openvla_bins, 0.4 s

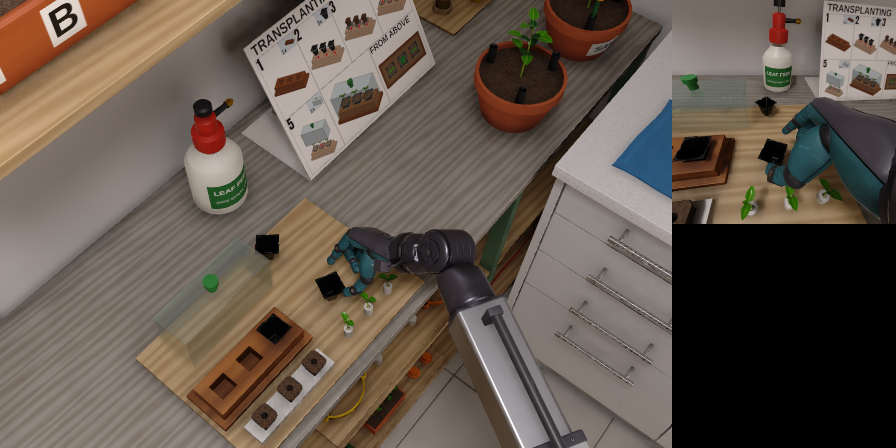R 8 85 1321, -51 64 57, -41 -76 50, 30, tips 15 14 122, 15 81 123, 6 36 87, -9 31 78, -18 32 70. Base. Camera 1240, 0 -55 -84

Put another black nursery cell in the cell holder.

119 135 143 128 125 124 80 128 128 128 128 128 128 128 128 128 128 128 128 128 128 128 128 128 128
